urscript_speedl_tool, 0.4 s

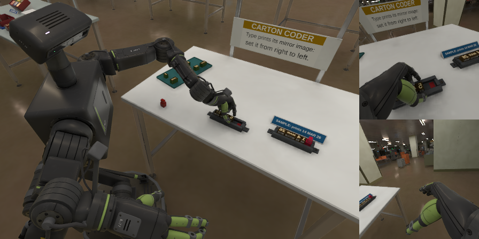R -14 441 184, 58 68 45, 74 -20 -64, 96, tips 15 -12 123, 21 106 124, 4 106 125, -13 107 122, -28 104 102. L 208 666 681, 38 88 -27, -58 0 -82, 23, tips 15 -21 124, 16 -73 125, 7 -44 73, -10 -41 62, -22 -40 56. Base. Camera 705, -2 70 71, 100 3 0

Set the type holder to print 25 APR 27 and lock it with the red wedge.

speedl(in_tool([0.000, 0.000, 0.000, 0.00, 0.00, 0.00]), a=5) # right
rq_move(0) # right
set_thumb([0.000, 0.000, 0.000]) # right
set_index([0.000, 0.000, 0.000]) # right
set_middle([0.000, 0.000, 0.000]) # right
set_ring([0.000, 0.000, 0.000]) # right
set_little([0.000, 0.000, 0.000]) # right
speedl(in_tool([0.009, 0.000, -0.016, 0.00, 0.00, 0.00]), a=5) # left
rq_move(195) # left
set_thumb([0.000, 0.000, 0.000]) # left
set_index([0.000, 0.000, 0.000]) # left
set_middle([0.000, 0.000, 0.000]) # left
set_ring([0.000, 0.001, 0.007]) # left
set_little([-0.001, 0.000, 0.004]) # left
set_base([0.000, 0.000, 0.000])
